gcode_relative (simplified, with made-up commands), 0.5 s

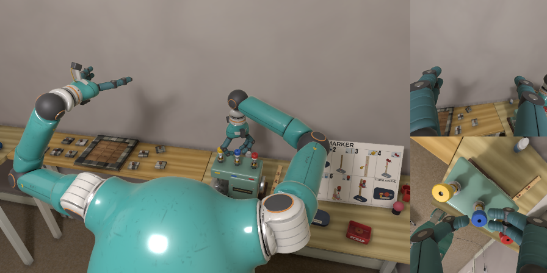R 536 -63 219, -1 -1 -100, 62 -78 1, 29, tips 0 -23 129, 12 22 131, -12 22 131. L 416 342 567, 98 -17 -7, -17 -99 -2, 126, tips 0 75 145, 12 -74 147, -12 -74 147. Base. Camera -401 -199 985, 78 22 -59, 24 -97 -4

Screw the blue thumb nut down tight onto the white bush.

T1 G91 G1 X-0.3 Y-1.1 Z0.0 A0.5 B0.4 C58.0 S28.9
